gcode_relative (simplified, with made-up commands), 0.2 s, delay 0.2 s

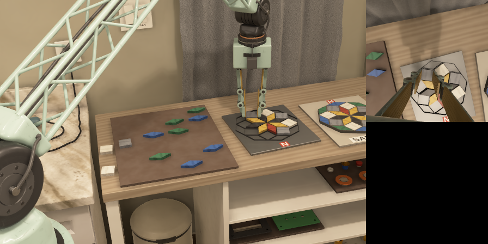R 929 361 42, 0 0 -100, 75 -66 0, 38. Camera -43 -733 792, 47 74 -48, 83 -56 -6

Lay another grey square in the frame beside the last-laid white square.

G91 G1 X0.0 Y0.0 Z0.0 A0.0 B0.0 C-0.2 S52.7
